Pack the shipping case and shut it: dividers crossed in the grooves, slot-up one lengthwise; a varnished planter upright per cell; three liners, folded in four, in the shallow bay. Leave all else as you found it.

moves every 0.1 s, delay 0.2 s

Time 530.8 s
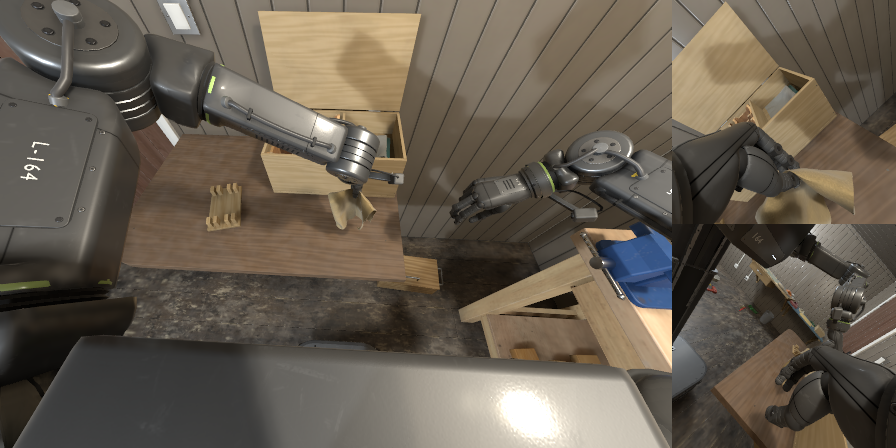C557 R569601318479598506402480492026t513520605i520558606m505558605r492534555l482533550e628558252 L512604341499600497490497401000t513472606i522460605m506459605r492464547l482465542e440528314 E503557

B538492499
B545491499
B549490499
B548490500
L499498496 B543491500
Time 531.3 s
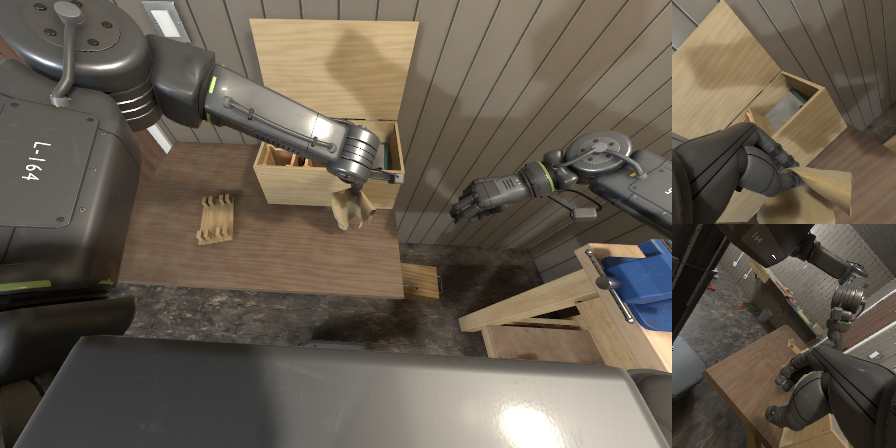C558 R570601319479598506402480492026t513520605i520558606m505558605r492534555l482533550e628558255 L512604341499600496490496401000t513472606i522460605m506459605r492464547l482465542e441528317 E503557

B535493499
B524495499
B512497500
hold
hold
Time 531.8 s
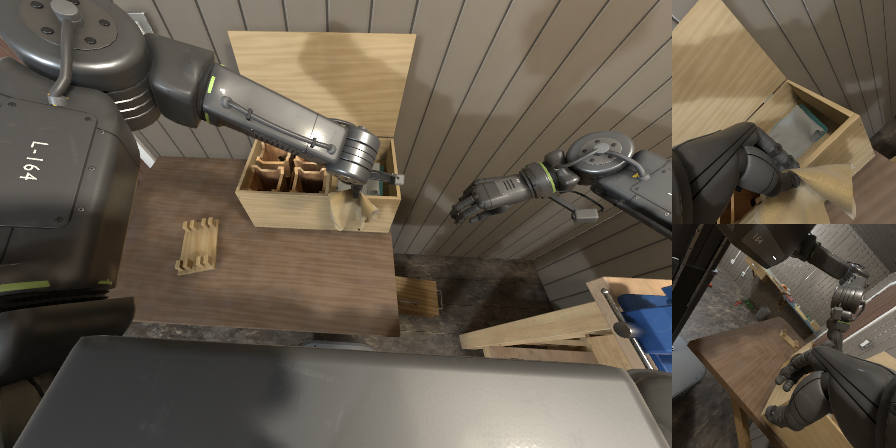C558 R569601317479598505402480492026t513520605i520558606m505558605r492534555l482533550e627557250 L512604340499600496489496401000t513472606i522460605m506459605r492464547l482465542e440527312 E503557

hold
hold
hold
hold
hold
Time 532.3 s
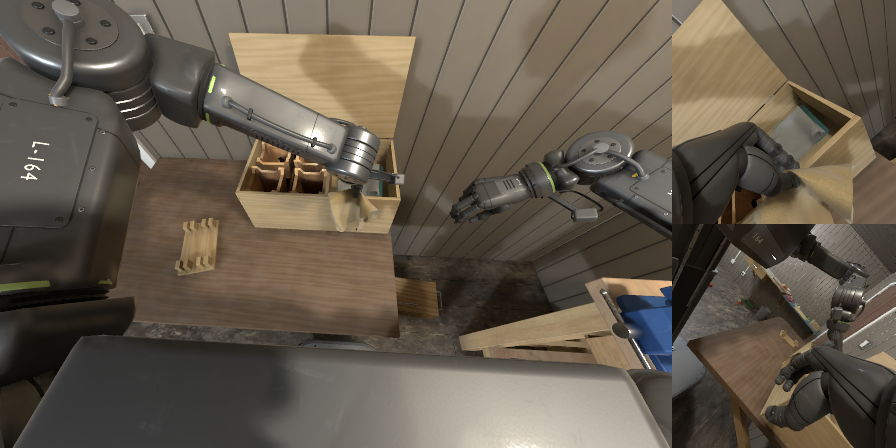C557 R570601318479598506402480492026t513520605i520558606m505558605r492534555l482533550e628558252 L512604341499600497490497401000t513472606i522460605m506459605r492464547l482465542e440528314 E503557

hold
hold
hold
hold
hold
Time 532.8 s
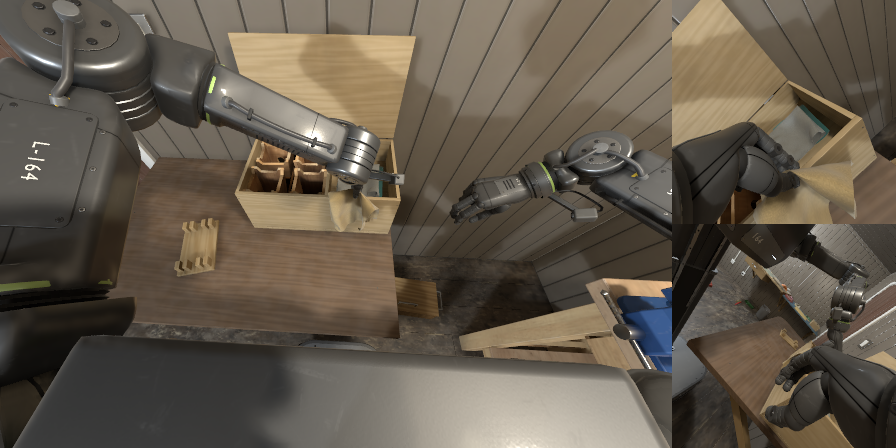C557 R569601318479598506402480492026t513520605i520558606m505558605r492534555l482533550e628558252 L512604341499600497490497401000t513472606i522460605m506459605r492464547l482465542e440528314 E503557

hold
hold
hold
hold
hold
